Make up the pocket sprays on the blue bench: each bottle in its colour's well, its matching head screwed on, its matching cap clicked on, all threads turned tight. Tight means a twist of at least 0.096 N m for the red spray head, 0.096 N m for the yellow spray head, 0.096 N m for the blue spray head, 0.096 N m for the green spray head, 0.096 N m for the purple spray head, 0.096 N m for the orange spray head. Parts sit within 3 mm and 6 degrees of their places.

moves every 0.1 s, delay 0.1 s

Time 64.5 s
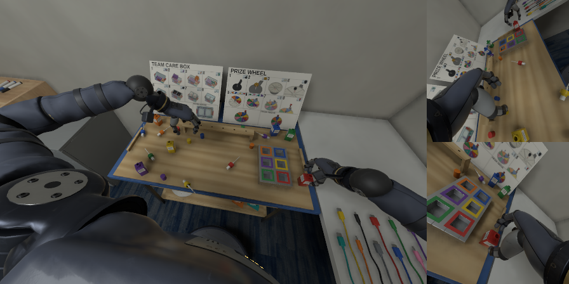C552 R598638312500600500515500599048t515515625i524578625m506578625r490540567l479539560e633576218 L472609349500600500402500479050t515486624i524421625m506420625r490460566l479461560e381560305 E523553

R500506500t500511500i500489500m500489501
R500503500500499500500t500507499i500497500m500497500r500500499l500500499
Rt500502500i500498500m500498500
R500499499500500500500t500501500i500499500m500498500
R500499499t501512498i499492499m500491498r500500498l500500499
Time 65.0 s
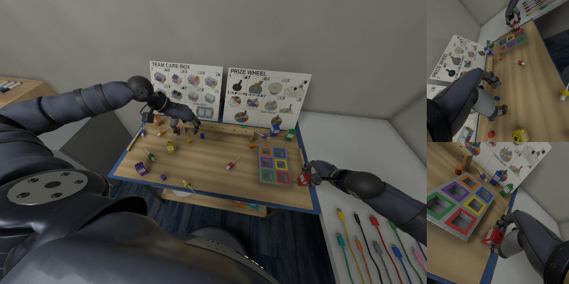C552 R598642313500600500514500599035t515523624i524573625m506573625r490540566l479539559e633577219 L472610349500600500402500479050t515486624i524421625m506420625r490460566l479461560e381560305 E523553

R500500500500501500500t502523494i499488498m500487496r500500497l500500497
Rt500503500i500499500m500498500r500500501l500500501
Rt501512497i500494499m500494498r499500500l501500500
Rt502522493i499489497m499489496r500501498l501500498
Rt502525492i498488497m499487495r500500497
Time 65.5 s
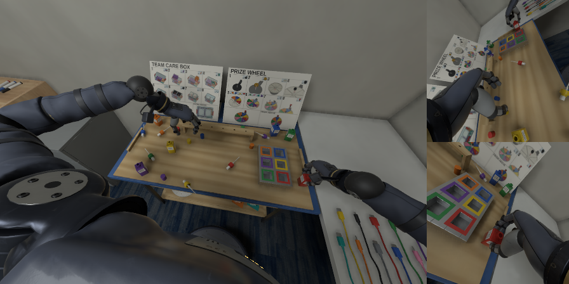C552 R598641313500600500515500599030t515524624i524570625m506570626r490540565l479539559e633577219 L472610349500600500402500479050t515486624i524421625m506420625r490460566l479461560e381560305 E523553

Ri498488497r500500497
Rt502522493r500500497l500500498
Rm500488496l500501498
Rt502521494i499489497r500500497l500501498
Rt501520494m500489496r500501497l500501498
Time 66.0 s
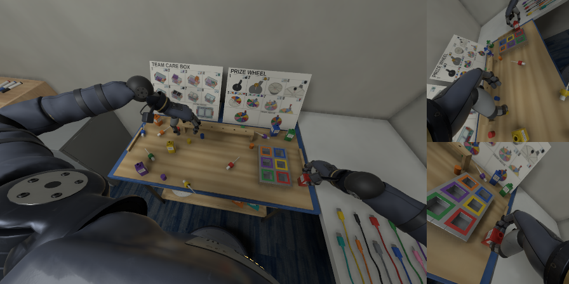C552 R598641313500600500515500599028t515526624i523569625m506569625r490540560l479540554e633577219 L472610349500600500402500479050t515486624i524421625m506420625r490460566l479461560e381560305 E523553

Rl500501498
Rt501519495i499490498m500490497r500501498l500501498
hold
Rr499501499
R500498500t501518495i499491498m499490497
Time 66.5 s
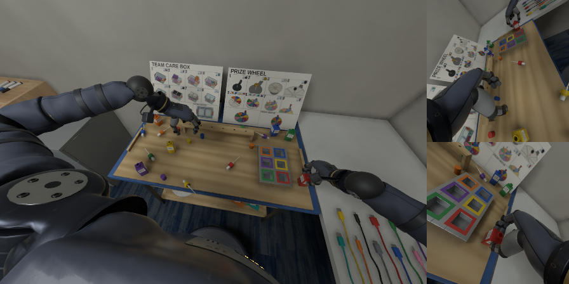C552 R598641313500600500515500599029t515525624i523569625m507569625r490542557l478542551e633577219 L472610349500600500402500479050t515486624i524421625m506420625r490460566l479461560e381560305 E523553

R500489500t501517495m499491497r499501499
R499479500t501517496i499492498r500501499
R489474501t501516496
R476474503
R462479506
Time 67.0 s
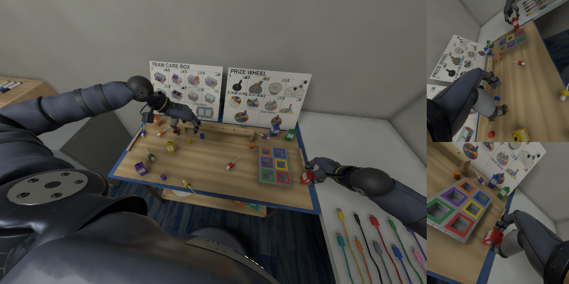C552 R596634313500600500515500599029t515525624i523569625m506569625r490543556l478542551e633575219 L472610349500600500402500479050t515486624i524421625m506420625r490460566l479461560e381560305 E523553

R454484507500500501500e494510532
R458493506e492511531
R470501504501499500500
R485508502
R495510500
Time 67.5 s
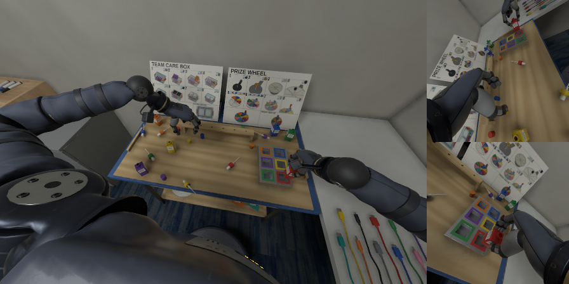C552 R576628315499600501515499599029t515525624i523569625m506569625r490543556l478542551e630580232 L472610348500600500402500479050t515486624i524421625m506420625r490460566l479461560e381560304 E523553

R500508500
hold
hold
hold
hold
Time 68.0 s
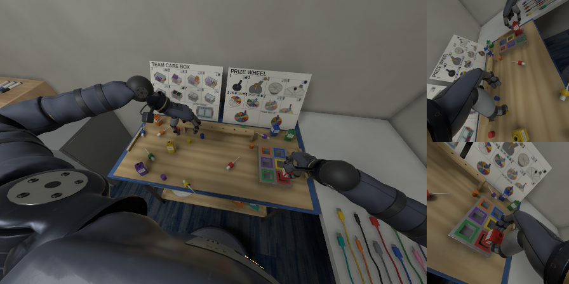C552 R575631316499600501515499599029t515525624i523569625m506569625r490543556l478542551e629582233 L472610348500600500402500479050t515486624i524421625m506420625r490460566l479461560e381560305 E523553

R500505500500501501500
R499511501
R499516500499501500500
R500517500
R500515500
R500511500
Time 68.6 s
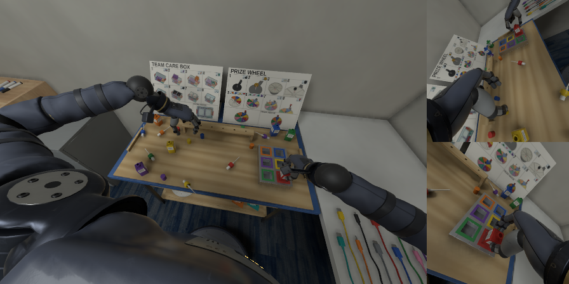C552 R575637316499600500516500599029t515525624i523569625m506569625r490543556l478542551e628584233 L472610348500600500402500479050t515486624i524421625m506420625r490460566l479461560e381560305 E523553

R500507500
hold
hold
R500500500t501513497i500494499m500494498 L491506502500501500500t500498500
Rt500504499i500498499m500498499 L481512505500502500500t500499500i500501500m500501500
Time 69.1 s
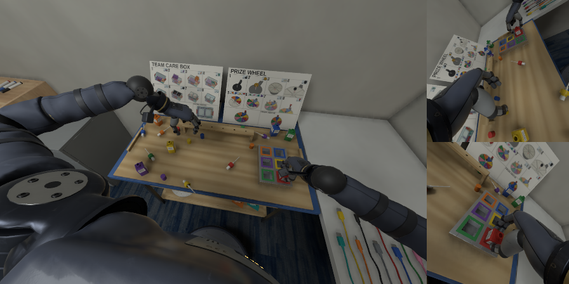C552 R575640316499600500516500599029t515525624i523569625m506569625r490543556l478542551e628586233 L472610349500600500402500479050t515486624i524421625m506420625r490460566l479461560e381560305 E523553

R500499500500501500500t500499500i500501500m500501500 L471518508500503500500
R500498500t500498500i500502500m500502500 L465522511500504500500
R500489500t500497500i500503500m500503500 L461524512499504500500
R502478499500498500500t500497500i500504500m500503500 L461525512499504500500
R508470493500493500500i500502500r500500501l500500501 L468523509500504500500
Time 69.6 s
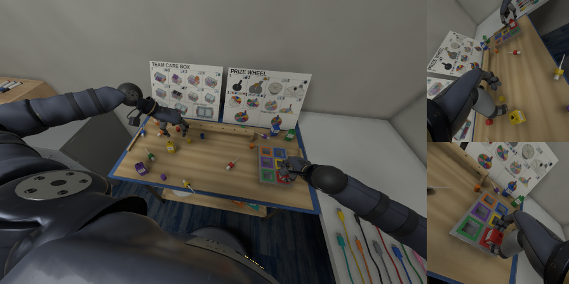C552 R575638316499600500517500599034t515522624i524571625m506571625r490543556l478542551e628585233 L457619353500600500401500485048t515485624i524422625m506421625r490460566l479461560e377556299 E523553

R517467485500486500500i500501500r500499502l500500503 L478521506
R527468477500479500500r500498506l500499504 L489516502
R535470471499473500500r500499504l501498505 L497511500
R537471469500471500500 L500506499
R536472471500472500500r500498503l500500502 L500503500500501501500
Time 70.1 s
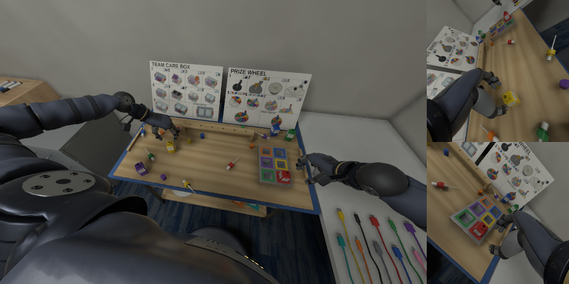C552 R585622307500600499487501599038t515520624i524573625m506574625r490541561l478540555e635570217 L447629356500600500401500488048t515485624i524422625m506421625r490460566l479461560e376556298 E523553

R530476475500476500500r500498503l500500502 L500501500
R524481481500481501500r500499503
R517488487500487501500r500500502
R511492492500491500500l501500501
R505497495r500501501
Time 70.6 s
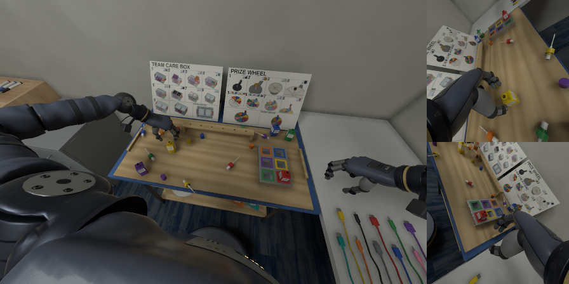C552 R600611295500600500451500587039t515520624i524573625m506574625r490539565l478540558e634558199 L447630356500600500401500489048t515485624i524422625m506421625r490460566l479461560e377556298 E523553

R502499498r500501501l501499501
hold
hold
hold
L500509500
L499518500501500499500
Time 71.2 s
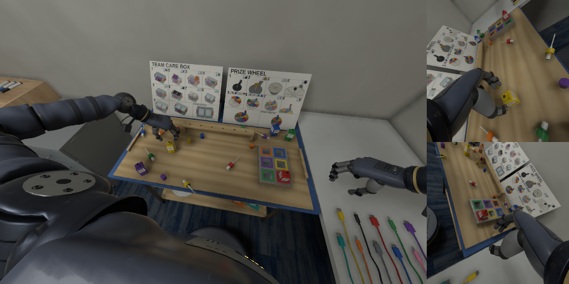C552 R601610294500600500447500585039t515520624i524573625m506574625r490540566l479539560e634558198 L447630356500600500401499489048t515485624i524422625m506421625r490460566l479461560e377556298 E523553

L499522500
L500521500
L501516500
L500510500t500496500i500504500m500504500
L499505500500499500500t500489500i500511500m500512500
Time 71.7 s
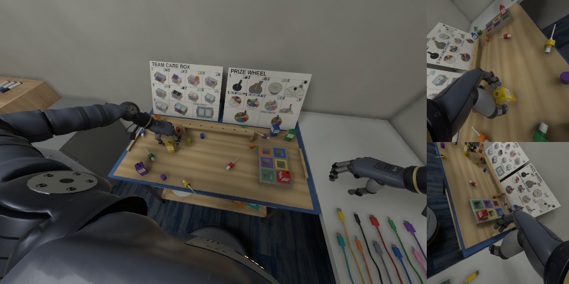C552 R601610294500600500447500585039t515520624i524573625m506574625r490540566l479539560e634558198 L447640356500600500401501489048t515485624i524422625m506421625r490460566l479461560e378560300 E523553

L500502499500498500500t500497500i500501500m500501500
L500500500500499500500t501488498i500505499m500505499r500500498l500500498
Lt500497500i500504500m500505500r500500499l501500500
Li500504500m500505500r500500501
L501500500500501500500t500497500i500501500m500501500r500500501
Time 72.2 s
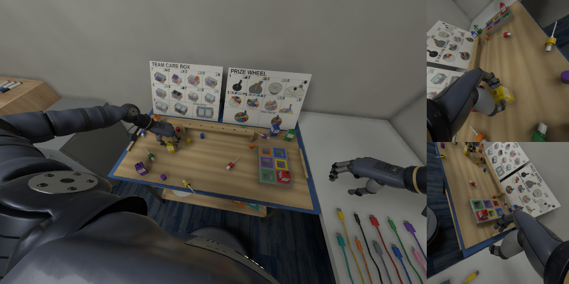C552 R601610294500600500447500585039t515520624i524573625m506574625r490540566l479539560e634558198 L447641356500600500401500488031t516475624i524429625m506429625r490460565l479461559e378560300 E523553

Lt501483496i499504499m500504498r500499498l500500498
L500500500t502473491i499509497m500509496r500500497
Lt502474491i499512497m500511496r500500497l501500497
Lt502474491i499515496m500515495r500500497l501500497
Lr500500497
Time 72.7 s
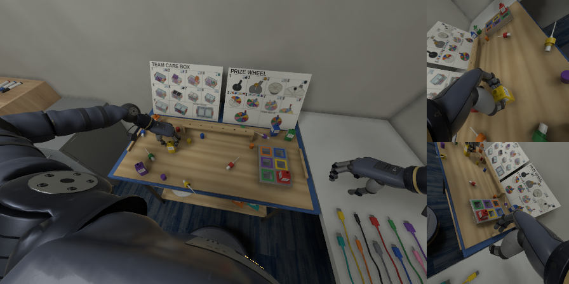C552 R601610294500600500447500585039t515520624i524573625m506574625r490540566l479539560e634558198 L447641356500600500401500489028t516473624i524429625m506429625r490460563l479461557e378560300 E523553

Li498515496r500500497l500500498
L500498500t502476492i498513497m499513496r500500497l500500498
L500488500t502477493m499512496l500499498
L502478500t502478493i498512497r500499497l500499498
L512475497t502479494m500511496l500499498
